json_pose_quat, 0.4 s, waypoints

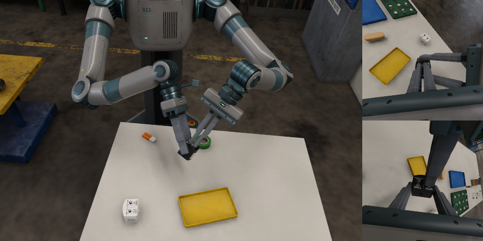R 724 81 163, 65 26 -71, 75 -34 57, 59. L 727 105 196, 33 -56 -76, -57 -76 31, 6. Camera 1311 9 888, -70 6 -71, 6 100 3
{"right": {"position": [0.724, 0.081, 0.163], "rotation": [0.105, 0.733, 0.565, 0.364], "gripper": 0.059}, "left": {"position": [0.727, 0.105, 0.196], "rotation": [0.241, 0.906, -0.248, 0.246], "gripper": 0.006}}

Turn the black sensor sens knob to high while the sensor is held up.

{"right": {"position": [0.724, 0.082, 0.163], "rotation": [0.105, 0.732, 0.566, 0.363], "gripper": 0.049}, "left": {"position": [0.727, 0.105, 0.197], "rotation": [0.101, 0.689, -0.638, 0.329], "gripper": 0.000}}
